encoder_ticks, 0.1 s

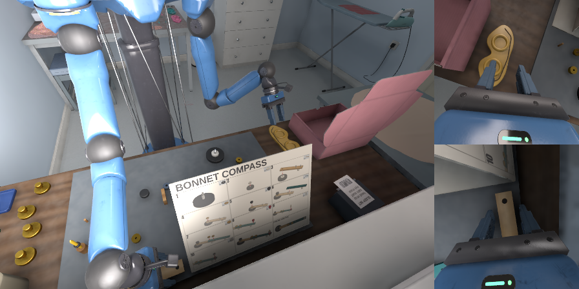R joints 11 53 44 21 -97 92, 714 -253 30, 6 36 -93, 98 -17 0, 54. L joints 40 4 135 25 -107 154, 444 408 106, 61 0 -79, 0 -100 0, 45. Torso joints 512. Base. Camera 855 -206 689, -54 38 -75, 53 85 4
2170,2648,2552,2291,947,3094,54,2506,2092,3586,2327,833,3798,45,512,0,0,2048

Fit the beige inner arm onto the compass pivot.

2169,2649,2549,2291,949,3093,26,2506,2092,3586,2327,833,3798,45,512,0,0,2048
